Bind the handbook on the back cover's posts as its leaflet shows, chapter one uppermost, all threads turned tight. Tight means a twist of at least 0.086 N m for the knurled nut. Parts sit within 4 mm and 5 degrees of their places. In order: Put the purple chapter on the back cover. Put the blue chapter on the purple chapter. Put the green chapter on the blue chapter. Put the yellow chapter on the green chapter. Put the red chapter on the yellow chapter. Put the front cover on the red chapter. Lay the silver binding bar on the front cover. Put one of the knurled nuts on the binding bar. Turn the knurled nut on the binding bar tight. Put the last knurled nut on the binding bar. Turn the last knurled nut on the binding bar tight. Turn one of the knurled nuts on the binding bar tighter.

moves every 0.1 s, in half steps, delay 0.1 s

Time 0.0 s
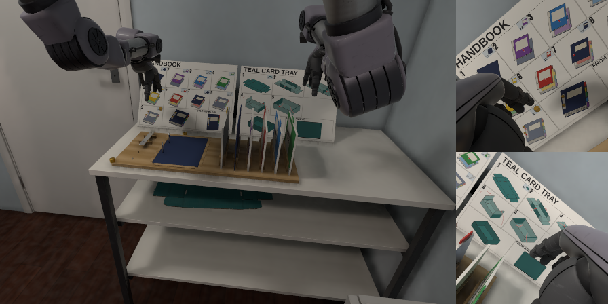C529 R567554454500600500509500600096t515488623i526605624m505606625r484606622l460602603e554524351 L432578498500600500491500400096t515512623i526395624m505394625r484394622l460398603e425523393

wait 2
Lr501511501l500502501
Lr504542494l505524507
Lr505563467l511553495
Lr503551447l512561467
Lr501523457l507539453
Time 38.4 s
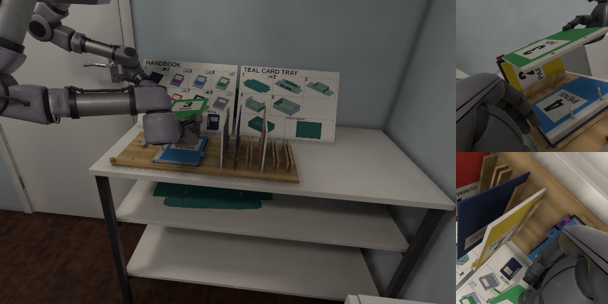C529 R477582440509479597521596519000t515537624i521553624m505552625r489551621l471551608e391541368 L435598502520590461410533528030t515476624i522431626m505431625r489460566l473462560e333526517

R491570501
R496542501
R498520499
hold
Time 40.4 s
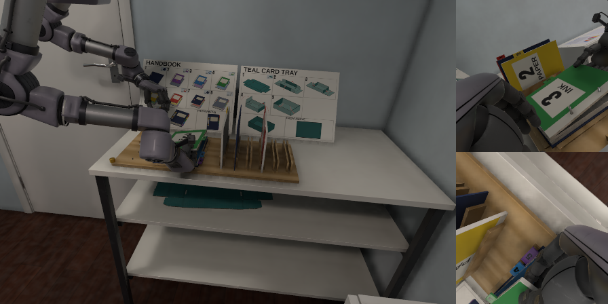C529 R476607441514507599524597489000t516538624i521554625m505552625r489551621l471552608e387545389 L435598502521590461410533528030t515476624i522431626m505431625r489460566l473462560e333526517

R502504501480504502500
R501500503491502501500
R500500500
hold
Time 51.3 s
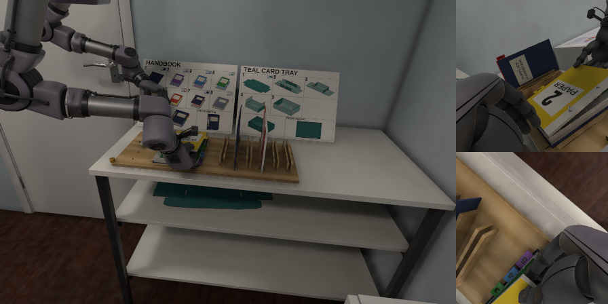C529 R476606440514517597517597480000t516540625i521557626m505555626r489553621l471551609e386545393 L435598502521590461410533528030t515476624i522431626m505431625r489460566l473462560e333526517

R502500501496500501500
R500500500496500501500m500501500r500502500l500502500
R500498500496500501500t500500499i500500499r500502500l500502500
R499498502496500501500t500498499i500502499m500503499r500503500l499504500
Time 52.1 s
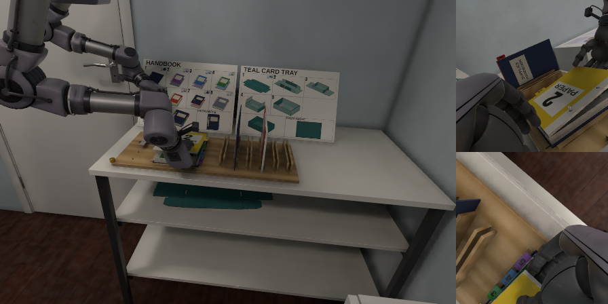C529 R476606441514523596517595475018t516531624i522566625m505562625r488562621l470558609e385545397 L435598502521590461410533528030t515476624i522431626m505431625r489460566l473462560e333526517

R498512480i500499500
R498514480i500496500
R498512480i500495500
R497506476498500499500m500499500
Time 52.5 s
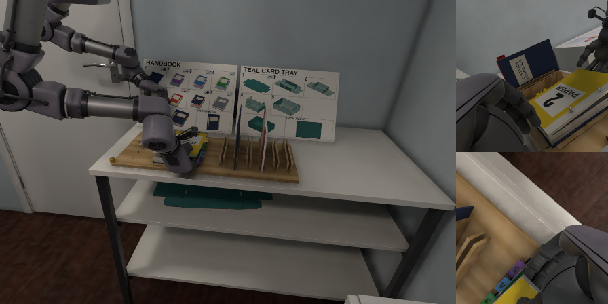C529 R476609436514523596517595475018t515531624i522565625m505563625r488563621l468564609e386545391 L435598502521590461410533528030t515476624i522431626m505431625r489460566l473462560e333526517

R499498464i500497500
R507490454499500497500
R527482456499498483500i500499500
R550478470500496468500
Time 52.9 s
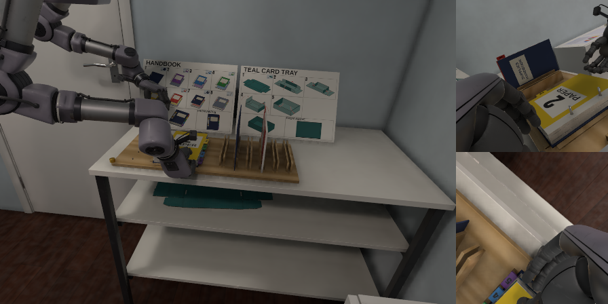C529 R476608429515524596518595474016t515531624i522563625m505563625r488563621l468564609e386544383 L435598502521590461410533528030t515476624i522431626m505431625r489460566l473462560e333526517

R568476486500496454500
R578474494498496447500
R579474496499496445500
R583474497500494443500
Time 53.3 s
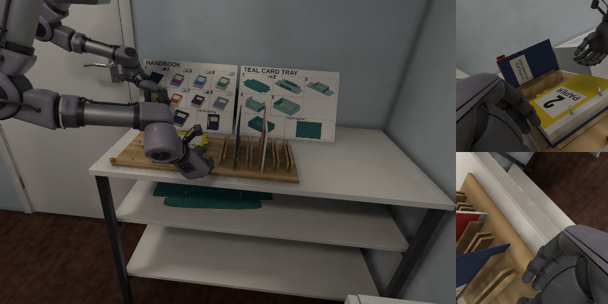C529 R493602426518518597553581475016t515531624i522562625m505563625r488563621l468564609e393545376 L435598502521590461410533528030t515476624i522431626m505431625r489460566l473462560e333526517

R581476497500494443500
R583474497498496441500
R583474496498496442500
R583476496500496443500
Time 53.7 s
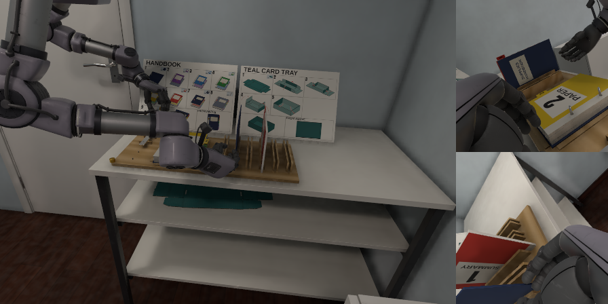C529 R507597426520511597579557477016t515531624i522562625m505563625r488563621l468564609e401547373 L435598502521590461410533528030t515476624i522431626m505431625r489460566l473462560e333526517

R582476495499494445500
R579478496498496447500
R579476496498494447500
R582474495499494445500
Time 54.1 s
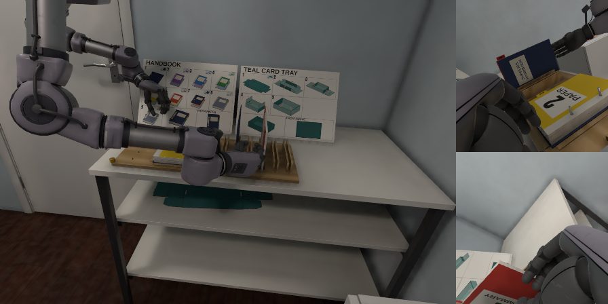C529 R524592425519504598595522480016t515531624i522562625m505563625r488563621l468564609e418548368 L435598502521590461410533528030t515476624i522431626m505431625r489460566l473462560e333526517

R559478494498498460500
R526488498500500481500
hold
hold
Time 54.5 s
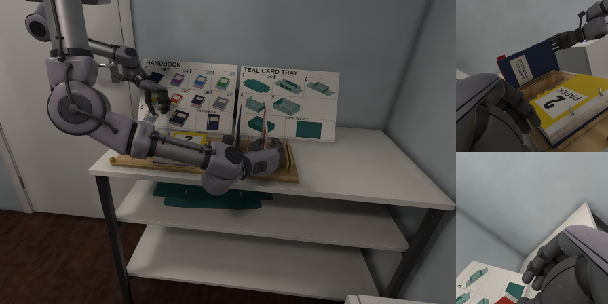C529 R533588425518500598598500482016t515531624i522562625m505563625r488563621l468564609e433548368 L435598502521590461410533528030t515476624i522431626m505431625r489460566l473462560e333526517

R502500513
R502500526
R502500534
R502500534
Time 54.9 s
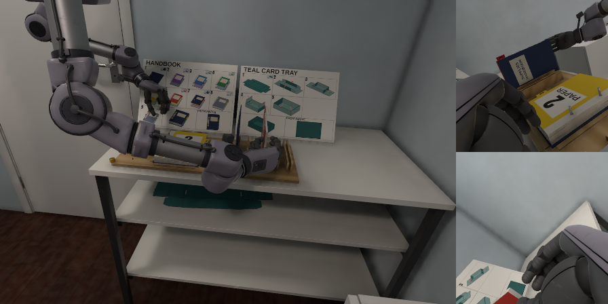C529 R534588429518500598598500482016t515531624i522562625m505563625r488563621l468564609e433549371 L435598502521590461410533528030t515476624i522431626m505431625r489460566l473462560e333526517

R502500532
R500500532
R500502521
hold
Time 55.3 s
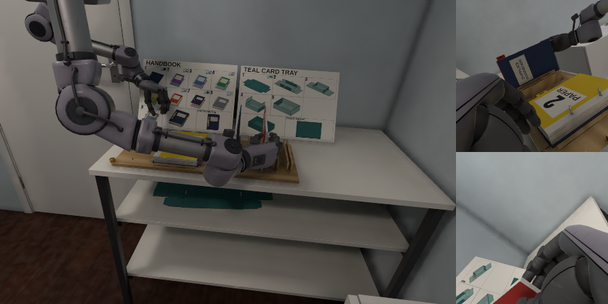C529 R534588435518500598598500482016t515531624i522562625m505563625r488563621l468564609e433551376 L435598502521590461410533528030t515476624i522431626m505431625r489460566l473462560e333526517

hold
hold
Rt500501500i500499500m500498500r500499500l500499500
Rt500504500i500495500m500495500r500496500l501496500
Rm500495500
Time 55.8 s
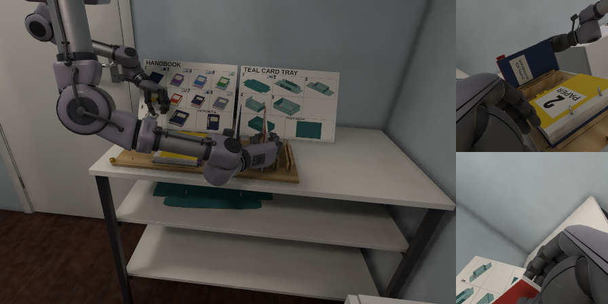C529 R534588435518500598598500482015t515532624i522562625m505562625r488562621l469563609e433551376 L435598502521590461410533528030t515476624i522431626m505431625r489460566l473462560e333526517

Rt500504500i500495500m500495500r500496500l501496500
Rt500504500i500495500m500495500r500496500l501496500
Ri500495500m500495500r500496500l501496500
Rt500504500i499495500m500494500r500496500l501496500
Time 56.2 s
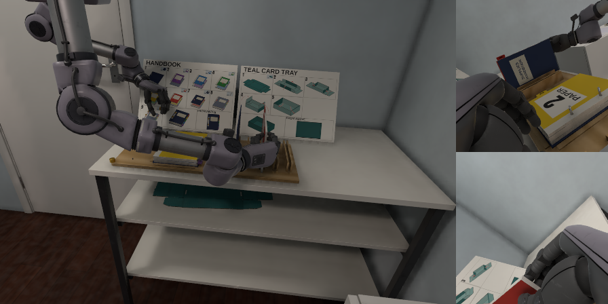C529 R534588435518500598598500482004t515536624i521556626m505556626r488557621l470558609e433551376 L435598502521590461410533528030t515476624i522431626m505431625r489460566l473462560e333526517

Rt501506498i500497499m500498499r501494500l501494500
Rt502520492i499491496m500496497r501494500
Rt504532484i499486492m500493494r500496498l500498500
R500498500t505534482i499484492m500491495r500494497l500497499
